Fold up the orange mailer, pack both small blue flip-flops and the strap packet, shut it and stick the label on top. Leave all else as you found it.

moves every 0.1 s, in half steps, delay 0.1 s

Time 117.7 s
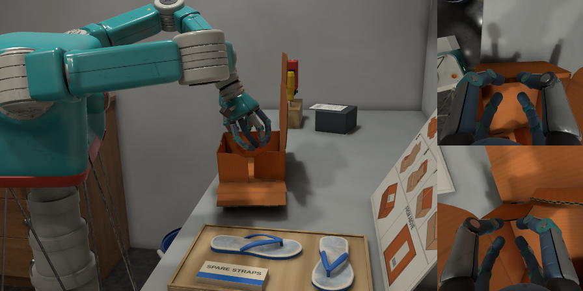C516 R520576526542589485467530589035t500474623i525500623m500523623r476500622e491518463 L513584578523597501570483569032t500521623i520500621m500476623r476500623e462501631

R516484488523470523500t500483500i517500500m500519500r482500501 L501546498t500495500i497500501m500506500r505500500
R513484488524470521500 L497536500t500495500i495500500m500506500r505500500
R515484489527470521500 L497520500t500495500i495500500m500506500r505500500
R516488488526470522500r499500500 L500506500t500495500i495500500m500506500r505500500
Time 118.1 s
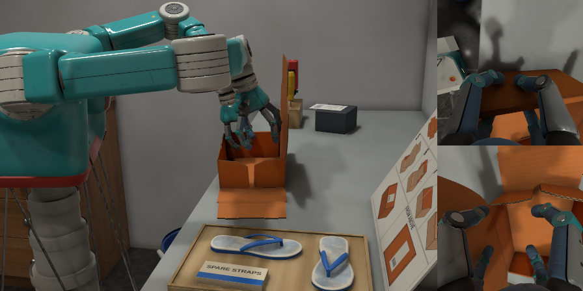C516 R523572524528596509445508583078t500454623i546500623m500545623r454500623e491518450 L513595578523597501570483569020t500515623i519500623m500482624r482500623e465507630

R516488485524470521500 Li495500500m500506500r505500500
R514488483525470520500 L497496500t500500499i494500500m500506500r500500499
R516492479525472517500 L497492500t500501499i494500499m500501499r500500499
R515496473525476517500 L499488502500498500500t500497499i498500499m500504498r503500499
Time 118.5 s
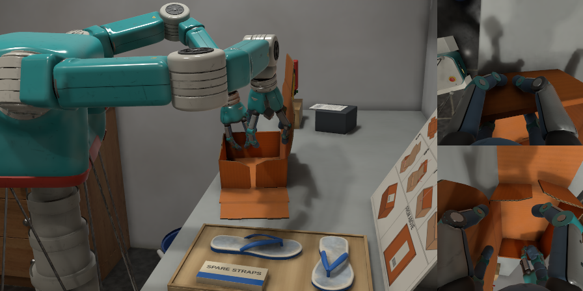C516 R527570521508595532428484567079t500454623i547500623m500546623r453500623e490523440 L513595578523597501570483569015t500514624i514500624m500486625r484500624e465508630

R513500464527480515500 L499488510500496500500t500487494i486500491m500517490r517500492
R512506450528484511500 L499492520500494500500t500478487i474500481m500530480r529500481e492490509
R514518430527490508500e474536435 L499496526500490500500t500473481i466500472m500537470r535500472
R511526414530496505500e465540424 L499496531500488500500i468500474m500535471r534500473
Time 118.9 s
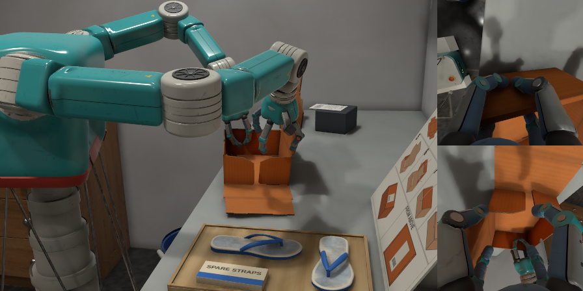C516 R530572511493586550422464551079t500453623i547500623m500546623r453500623e488531431 L514593581523597501568483572010t500511623i512500622m500488623r487500622e464506631

R510530413529498504500e458546429 L498496533500488500500t500475482
R507536419526500504500e462544443 L498498530500488500500
R506546441521500503500 L500498527500488500500
R503554466513500501500 L500498521500490500500
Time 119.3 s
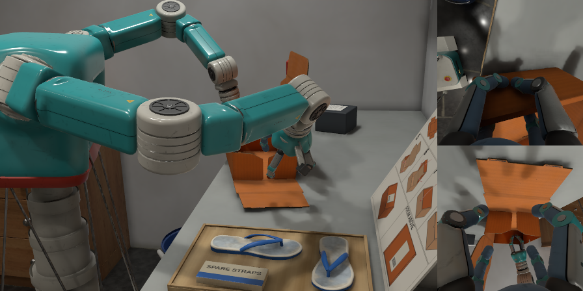C516 R532578495491575565423453543079t500453623i547500623m500546623r453500623e479540416 L514593587523597503562483577009t500511623i512500622m500488623r487500622e461506635

R501562487 L498502514
R497564500502500501500 L498508506
R496540505 L498510499
L498510499
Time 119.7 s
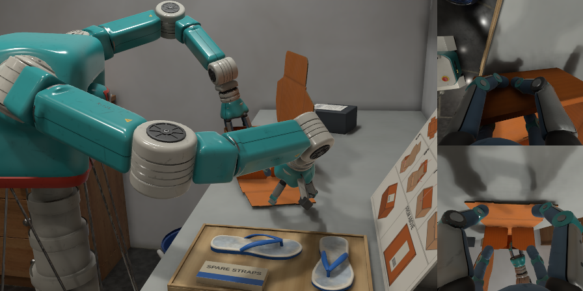C516 R533593491490571570423449540079t500453623i547500623m500546623r453500623e477549415 L514594590523597504558483580009t500511623i512500622m500488623r487500622e461506636

R499498502498500499500 L497506503494500500500
L498504506487500499500
L496504507484498500500
L498504509484498500500
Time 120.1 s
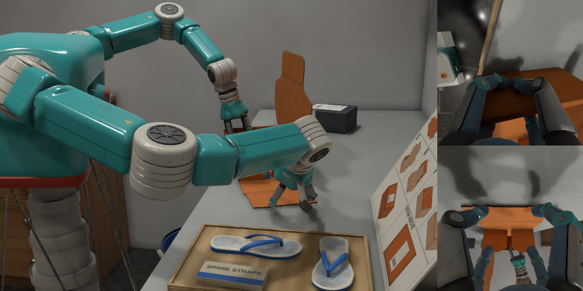C516 R533593491490571570423450540079t500453623i547500623m500546623r453500623e477550416 L514595590524597499558486580009t500510622i512500622m500488623r487500622e459508638

L498504506489500501500
hold
hold
hold
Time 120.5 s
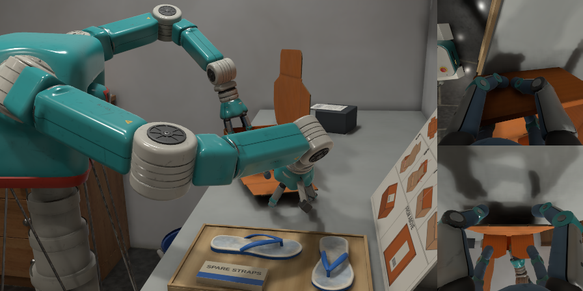C516 R533593491490571570423450540079t500453623i547500623m500546623r453500623e477550416 L514595591525597492558492581009t500510622i512500622m500488623r487500622e457509642

hold
R498496499
R496494499
hold
Lt500477483i468500475r534500472
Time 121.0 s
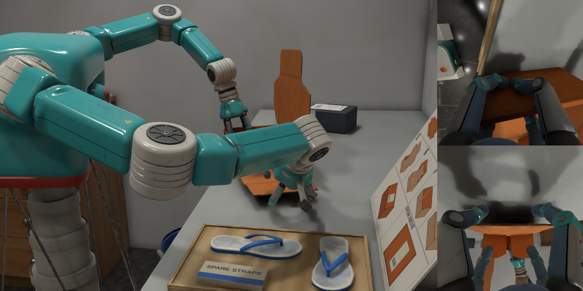C516 R532593491490571569423450540079t500453623i547500623m500546623r453500623e476549415 L514595591525597492558492581009t500510622i512500622m500488623r487500622e457509642

hold
hold
R500504521
R500510543
R497506553e515502529
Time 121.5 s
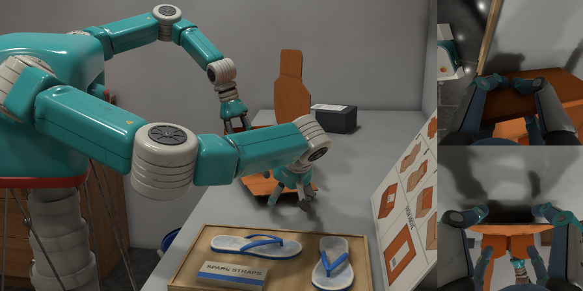C516 R532594494490571569423450540079t500453623i547500623m500546623r453500623e477550416 L514595591525597492558492581009t500510622i512500622m500488623r487500622e457509642

R495498551
R495486533 L498504499506498502500
R497478516 L500504494513498503500
R499474504 L498504493519500503500
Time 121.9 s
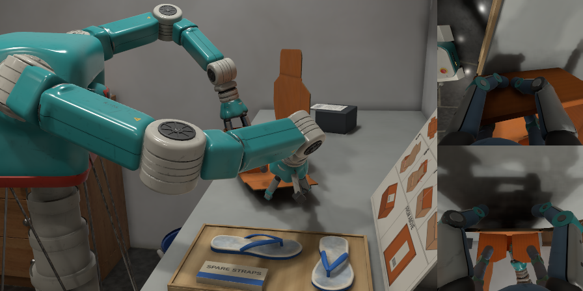C516 R531593503490571569423450540079t500453623i547500623m500546623r453500623e480550421 L514595591524597495558490581009t500510622i512500622m500488623r487500622e458508641

R499470507 L500504494516500503500
R498450517 L498504496509500502500
R497430531 L498504499504500501500
R493424544
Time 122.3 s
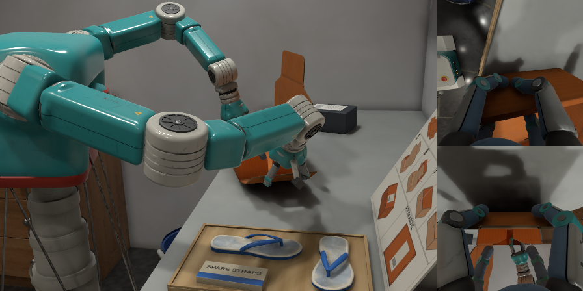C516 R531586505490571570423450540079t500453623i547500623m500546623r453500623e481547422 L514595590523597503558483580009t500511622i512500622m500488623r487500622e461507636

R492430552t500500501e519466524
R492438562e521464531
R491448569
R490458576t500501500i499500501
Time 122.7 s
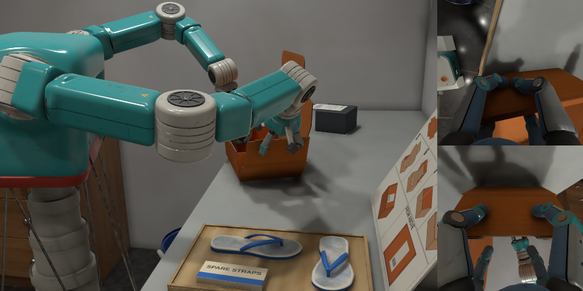C516 R530572516490571569423450540080t500452624i547500623m500546623r453500623e485539427 L514595590523597504558483580009t500511622i512500622m500488623r487500622e461507636

R490468579t500502500
R489480583
R487494585t500502499
R489508580e510500562 Lt500477484r534500471
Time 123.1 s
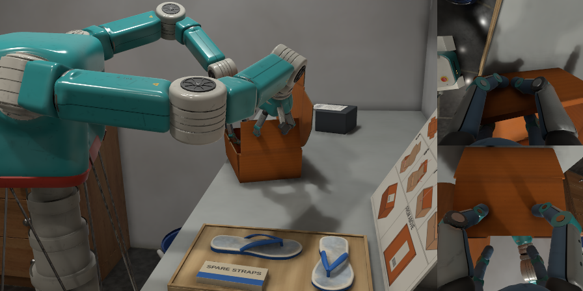C516 R527565536490571569423450540079t500453624i547500624m500546623r453500623e489536439 L514595590523597504558483580009t500511622i512500622m500488623r487500622e461507636

R491516569i500500499e507500553
R494512543
R498506514t500499500
R499500502501502498500i499500500
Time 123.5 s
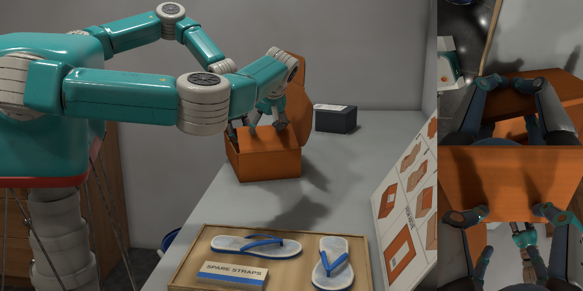C516 R526568548489571569423450540078t500454623i547500623m500546623r453500623e491536450 L514595590523597504558483580009t500511622i512500622m500488623r487500622e461507636

hold
hold
R504486459
R511474417
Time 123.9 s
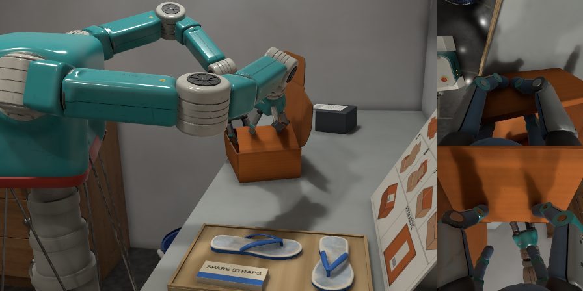C516 R526567547490571570423450540079t500454623i546500623m500546623r453500623e491536450 L514595590523597504558483580009t500511622i512500622m500488623r487500622e461507636

R513478400497500500500i500500501
R512484401
R512492401494500500500e481488430
R511496399493500499500
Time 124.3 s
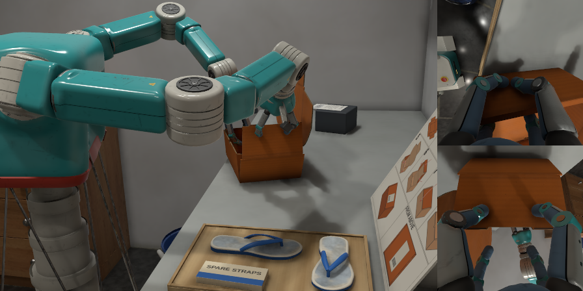C516 R529563525491572568423451541079t500453623i547500623m500546623r453500623e488535435 L514595590523597504558483580009t500511622i512500622m500488623r487500622e461507636

R511498399493498499500
R512502401493500499500
R511520414490500499500
R509544428490500499500
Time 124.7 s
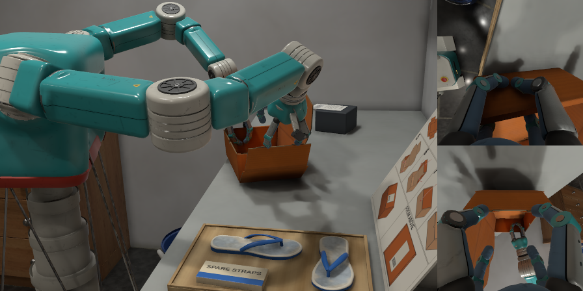C516 R532564503492576564423454544079t500453623i546500624m500546623r453500623e483533421 L514595590523597504558483580009t500511622i512500622m500488623r487500622e461507636

R507566443487500499500e486512477 Lm500534472r535500470
R504574461487500499500
R499562502493500499500
R493544542496500499500
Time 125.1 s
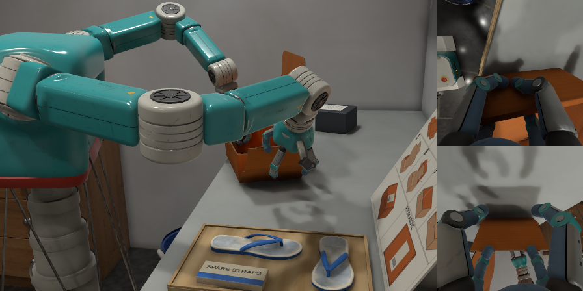C516 R533579492492582557423459548079t500453623i546500624m500546623r453500623e480536416 L514595590523597504558483580009t500511622i512500622m500488623r487500622e461507636

R492518562
R492494567
R490476566
R489466565
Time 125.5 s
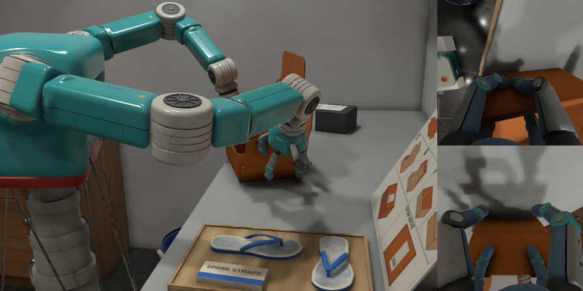C516 R531582505492582556422459548079t500453623i546500624m500546623r453500623e483539423 L514595590523597504558483580009t500511622i512500622m500488623r487500622e461507636

R490468566e519484543
R492476567e517484544
R491486569e518488550
R489494570498500499500
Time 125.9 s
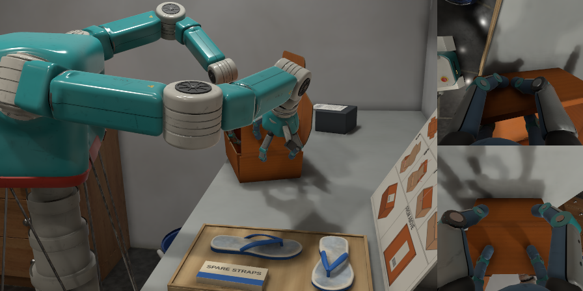C516 R530577518492582556423459548079t500453623i546500624m500546623r454500623e487536433 L514595590523597504558483580009t500511622i512500622m500488623r487500622e461507636

R491502569491500498500
R490512563484500497500
R493522547476500497500
R495530533469500497500r498500500
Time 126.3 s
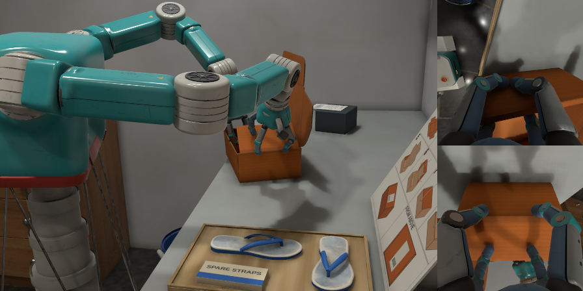C516 R528579534493587549422465552079t500453623i546500624m500546623r455500623e491534446 L514595590523597504558483580009t500511622i512500622m500488623r487500622e461507636

R497530519466498494500r497500500
R498528509464498495500
R500526500464500495500
R500526497464500495500 Li469500476r535500469
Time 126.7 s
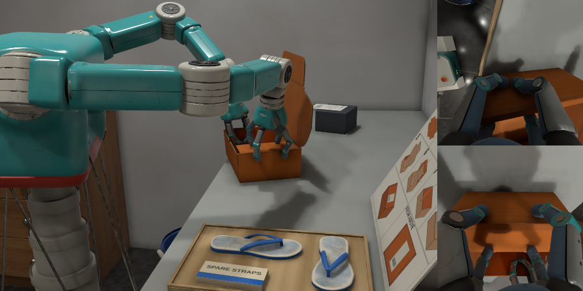C516 R527585537495596528421479557079t500453623i546500624m500546623r453500623e491531460 L514595590523597504558483580009t500511622i512500622m500488623r487500622e461507636

R501524496464500495500
R501520496467500495500r501500500
R501514496480500496500
R500506497491500498500
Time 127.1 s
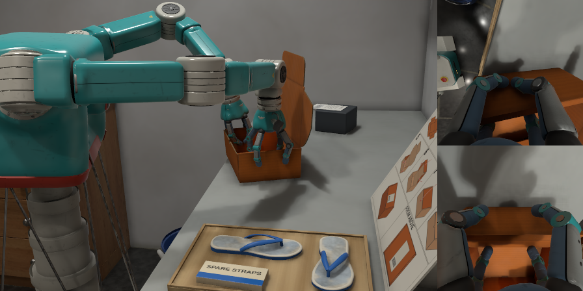C516 R527590536498600503421497561080t500453623i546500624m500547623r452500623e490529473 L514595590523597504558483580009t500511622i512500622m500488623r487500622e461507636

hold
Rr501500501
Rt500504500i496500499m500495500r505500500
R500500497t500505500
R501502496t500505500i495500500m500495500r505500500
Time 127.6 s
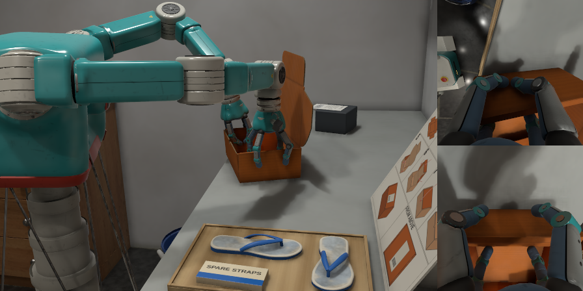C516 R527591536499600499420500561080t500454623i546500623m500547623r453500623e489529475 L514595590523597504558483580009t500511622i512500622m500488623r487500622e461507636

R502502494t500505500i495500500m500495500r505500500
R501502493t500505500i495500500m500495500r505500500
R501502493t500505500i495500500m500499500r501500500
R501502493t500505500i495500500r499500500
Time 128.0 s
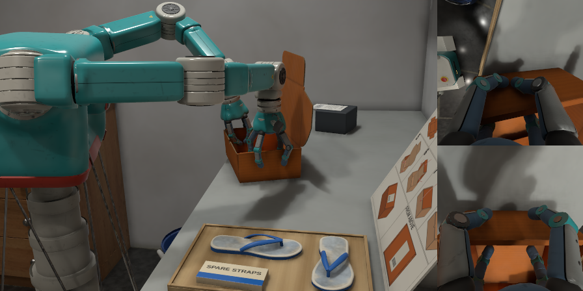C516 R528592535499600499420500561071t500460623i540500623m500545623r455500623e489530474 L514595590523597504558483580009t500511622i512500622m500488623r487500622e461507636

R501502493500498500500t500505500i495500500
R502502494t500505500i495500500
R501502496t500505500i495500500m500499500
R500504497t500504500i495500500m500499500 Lt500477485r535500468
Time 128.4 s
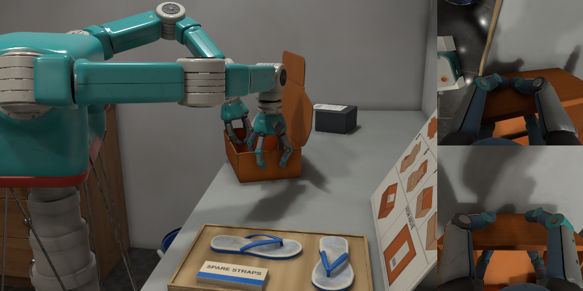C516 R528592534499600499420500560067t500466623i535500623m500547623r454500623e490530473 L514595590523597504558483580009t500511622i512500622m500488623r487500622e461507636

R500504497t500504500i495500500
R500506497t500504500i495500500
R500506497t500504500i495500500m500499500
R500506497t500504500i495500500
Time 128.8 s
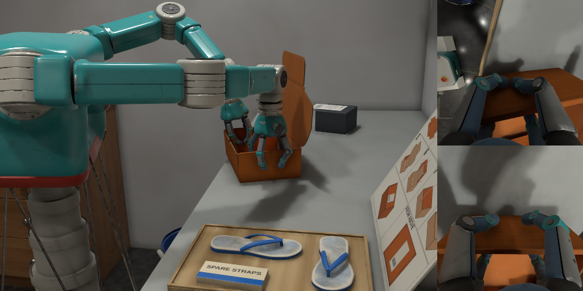C516 R528593534499600499420500560062t500471623i530500623m500547623r454500623e490531473 L514595590523597504558483580009t500511623i512500622m500488623r487500622e461507636

R498504499t500504500i495500500
R498504499t500504500i495500500e500496500
R500506497t500504500i495500500
R500504497t500504500i495500500
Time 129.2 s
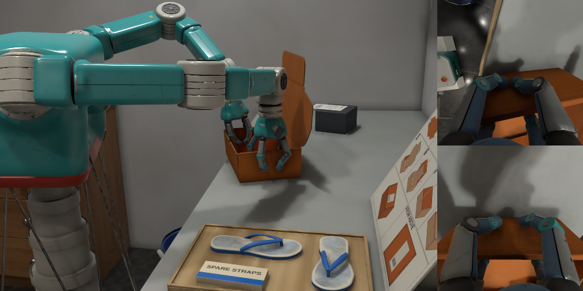C516 R528595533499600500420500560057t500476623i524500623m500547623r454500623e490531473 L514595590523597504558483580009t500511623i512500622m500488623r487500622e461507636

R500506497t500504500i495500500
Rt500504500i495500500
R498502499t500504500i495500500
Rt500504500i495500500
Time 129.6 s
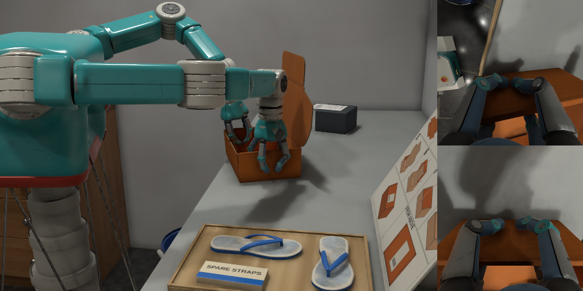C516 R528596533499600499420500560052t500481623i518500623m500547623r454500623e490531473 L514595590523597504558483580009t500511623i512500622m500488623r487500622e461507636

Rt500504500i495500500
Rt500504500i494500499
Rt500503498i493500497m500492500r507500500
Rt500513493i480500488m500476496r524500496
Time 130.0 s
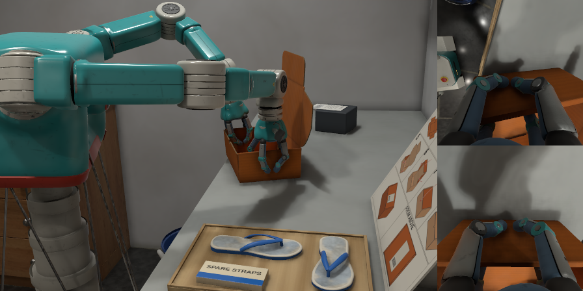C516 R528596533499600499420500560049t500485623i515500624m500547623r453500623e490531473 L514595590523597504558483580009t500511623i512500622m500488623r487500622e461507636

Rt500520486i470500477m500463489r537500489
Rt500515491i476500483m500474493r526500493
Rt500515490i475500481m500476493r524500492
Rt500516489i473500478m500476493r523500492
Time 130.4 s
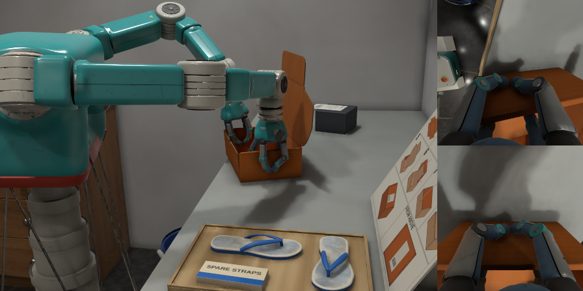C516 R528596532499600499420500560031t500490620i509500621m500535621r466500622e490531472 L514595590523597504558483580009t500511623i512500622m500488623r488500622e461507636

R499496504t500517487i471500475m501476491r524499491
Rt500516488m501480492r520499492
Rt500517489i471500476m502481491r520498491
Rt500518489i470500476m502483491r518498491
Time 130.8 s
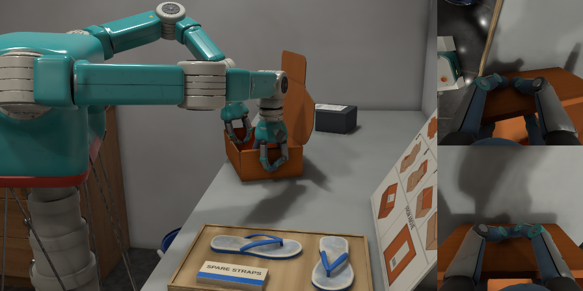C516 R528597532499600499420500560012t500495617i505500619m500521618r479500618e490532472 L514595590523597504557483580010t500511623i512500622m500488623r488500622e461507636

R499496507m502483492r518498492
R499498507t500518488m502483491r518498491
R499498507501498498500t500519487i470500474m502483492r518498491
R499500507m501483491r518498490
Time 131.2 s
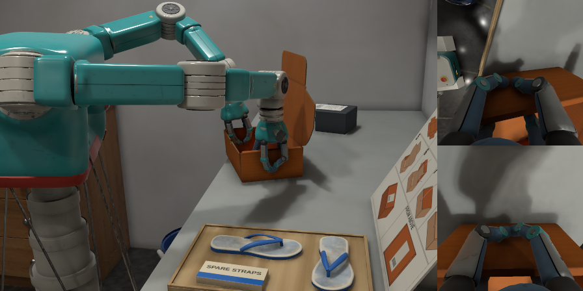C516 R529597532499600499420500560011t500495619i505500621m500520619r480500619e490532473 L514595590523597504557483580010t500511623i512500622m500488623r488500622e461507636

R500500506502498501500t500519486m501483491r518498490
R500502506502498501500m501483491r518498490
Rm501483491r518498490
Ri469500473m501483491r517498490
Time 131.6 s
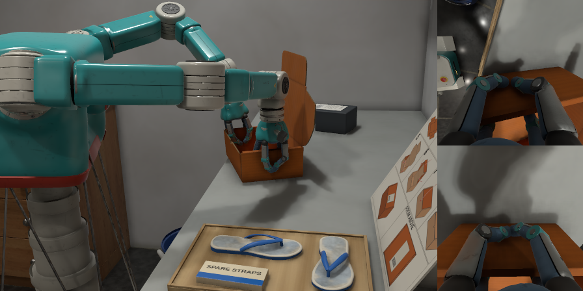C516 R529597532499600499419500559011t500495620i505500621m500520619r480500619e489532473 L514595590523597505557483580010t500511623i512500622m500488623r488500622e461507636

Rm501483491r517498490
Rm501483491r517498490 Lt500477484i469501477m500534473r535500467
Rm501483491r517498490
Rm501483491r517498490
Rm501483491r517498490
Rm501483491r517498490
Rm501483491r517498490
Rm501483491r517498490
Rm501483491r517498490
R497490503m501483491r517498490 L497492497
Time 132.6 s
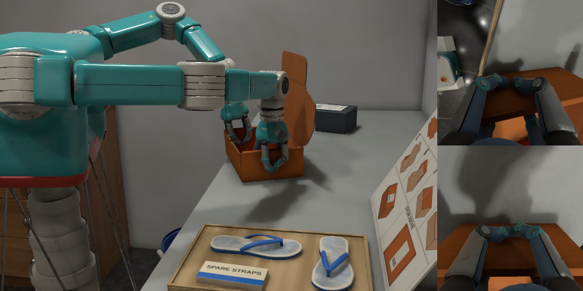C516 R529597532499600499419500559011t500495620i505500621m500520619r480500619e489532473 L514595590523597505557483580010t500511623i512500622m500488623r488500622e461507636

R496476502m501483491r517498490 L497474500
R492472491m501483491r518498490 L494470489
R487484475m501483491r517498490 L487482475
R483496464m501483491r517498490 L483494464
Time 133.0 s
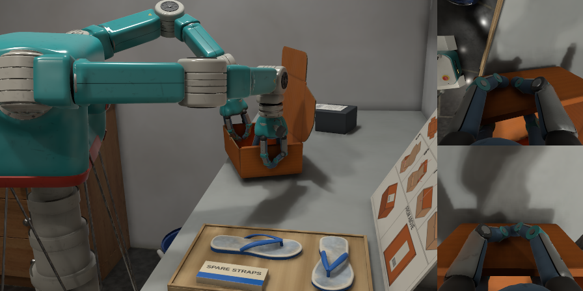C516 R528593531499600499419500559011t500495620i505500621m500520619r480500619e490530471 L513591589523597504557483580010t500511623i512500622m500488623r488500622e460505636

R481498457m501483491r518498490 L481498457e514492475
R477496453m501483491r518498490 L477498453e516492469
R477498451m501483491r517498490 L477496451
R480498456m501483491r517498490 L480498456
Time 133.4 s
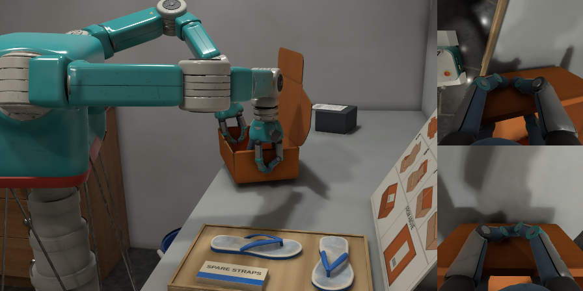C516 R525593523500600500419500559011t500495620i505500621m500520619r480500619e492529459 L509591581523597504558483580010t500511623i512500622m500488623r488500622e463504631

R483496464m501483491r518498490e499490459 L485496466
R490498478m501483491r517498490 L489496480
Rm501483491r517498490 L494496492500502500500
R498498499m501483491r518498490
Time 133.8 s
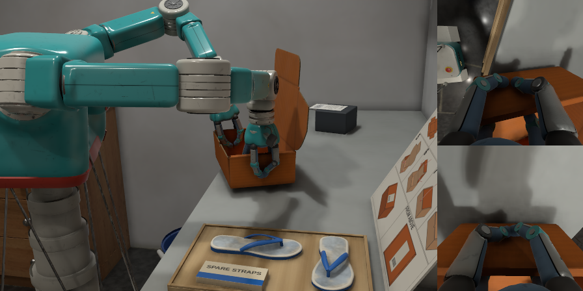C516 R521593515500600500419500559011t500495620i505500621m500520619r480500619e492528450 L506591573523597504558483580010t500511623i512500622m500488623r488500622e465504627

Rm501483491r518498490
Rm501483491r518498490
Rm501483491r518498490 B506500494
Rm501483491r518498490 B519500481
Rm501483491r518498490 B529499469
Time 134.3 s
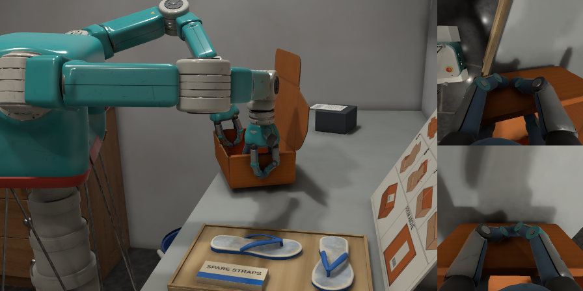C516 R522593515500600500419500559011t500495620i505500621m500520619r480500619e492528450 L507591573523597504558483580010t500511623i512500622m500488623r488500622e467504627

R503502497m501483491r518498490 L503502497 B529499467
Rm501483491r518498490 Li470501477m501534473r535501467 B519498481
R493492502m501483491r518498490 L493494502i470501477m501534473r535501467
R492490503498498499500m501483491r518498490 Li470501477m501534473r535501467
